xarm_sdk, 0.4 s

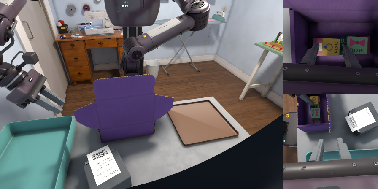R 625 -265 1051, -7 57 -82, 99 13 0, 30. L 510 -24 900, 41 2 -91, 5 -100 0, 55. Base. Camera 1003 -33 1371, -79 8 -60, 9 100 1
right.set_servo_cartesian([624.5, -264.7, 1050.7, -179.9, -34.9, 97.1])
right.set_gripper_position(235)
left.set_servo_cartesian([509.8, -23.8, 900.3, -179.8, -24.0, 2.8])
left.set_gripper_position(428)
base.move(0.0, 0.0, 0.0)

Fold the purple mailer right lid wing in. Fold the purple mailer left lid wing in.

right.set_servo_cartesian([622.2, -251.1, 1032.3, -180.1, -35.0, 97.2])
left.set_servo_cartesian([503.0, -11.0, 965.6, -177.5, -20.4, -20.6])
left.set_gripper_position(235)
base.move(0.0, -0.1, 0.0)
